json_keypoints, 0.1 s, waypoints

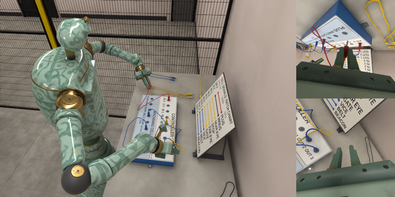R 478 -347 187, 68 18 -71, 66 -55 50, 22. L 429 234 128, 34 -71 -61, 91 41 3, 12. Base. Camera 309 -888 1024, 7 74 -67, 99 -12 -2
{"right": {"points": [396.5, -368.5, 271.9, 464.6, -335.4, 176.6, 492.3, -358.4, 197.5]}, "left": {"points": [388.2, 319.9, 201.4, 443.8, 240.9, 128.6, 415.0, 227.8, 127.7]}, "base": [0.0, 0.0, 0.000]}

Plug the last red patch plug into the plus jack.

{"right": {"points": [396.7, -368.6, 272.4, 464.8, -335.5, 177.1, 492.5, -358.6, 197.9]}, "left": {"points": [383.0, 289.7, 171.0, 443.8, 203.3, 113.2, 426.4, 193.4, 113.1]}, "base": [-0.2, -0.1, 0.000]}
